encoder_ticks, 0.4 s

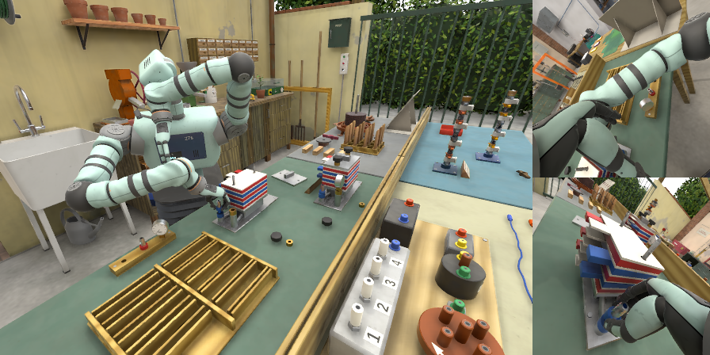R joints 83 31 -59 105 -119 76 165, 412 96 64, -19 4 -98, 14 99 1, 15, tips 17 27 104, 20 56 106, 5 53 105. L joints 150 38 -83 122 -103 99 -96, 321 -46 241, -14 1 -99, -99 -3 14, 81, tips 13 10 103, 18 -89 104, 3 -90 105. Torso joints 150. Base. Camera 1175 46 537, -86 26 -44, 30 95 -3
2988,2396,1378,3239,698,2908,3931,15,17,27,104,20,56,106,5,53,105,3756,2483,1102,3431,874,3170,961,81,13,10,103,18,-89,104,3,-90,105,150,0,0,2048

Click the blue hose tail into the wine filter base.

2995,2398,1383,3242,701,2914,3933,0,17,50,95,18,42,102,5,42,100,3757,2483,1103,3431,874,3170,961,81,13,10,103,18,-89,104,3,-90,105,150,0,0,2048
